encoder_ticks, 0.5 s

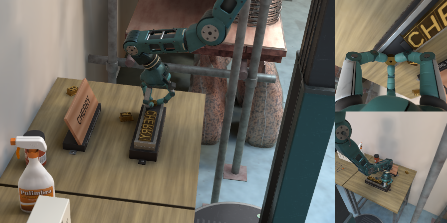R joints 12 16 59 -16 -111 -26, 375 -88 807, 1 1 -100, 97 23 1, 20, tips 0 -18 136, 16 9 136, -16 10 137. Torso joints 827. Camera 227 1406 1791, 5 -83 -56, -99 -11 6
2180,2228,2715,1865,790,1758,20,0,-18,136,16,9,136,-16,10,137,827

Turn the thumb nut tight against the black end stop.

2312,2224,2718,2265,802,2385,6,0,-10,130,3,1,126,-1,0,125,827
